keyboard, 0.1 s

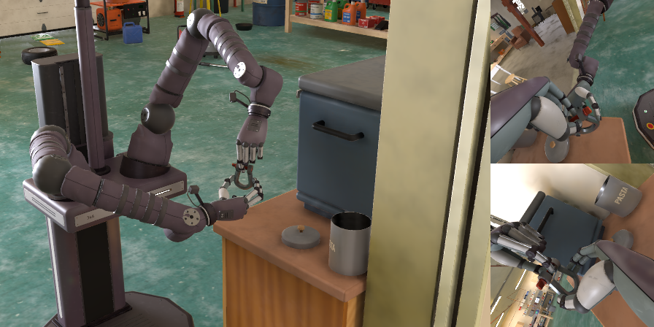R -3 762 1721, 30 -24 93, 96 10 -28, 49, tips 16 9 140, 24 72 140, 6 73 140, -9 36 58, -23 36 52. L -1 713 1714, -7 99 13, 30 -11 95, 0, tips 15 -32 140, 14 -51 141, 7 -36 71, -9 -34 62, -22 -33 55. Camera 912, 0 38 93, 100 0 0

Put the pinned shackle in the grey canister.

R> f1 x15 thumb -2 -9 5 index 0 5 2 middle 0 4 2 L> middle 0 -1 -2 ring 0 -1 -2 little 0 -1 -2
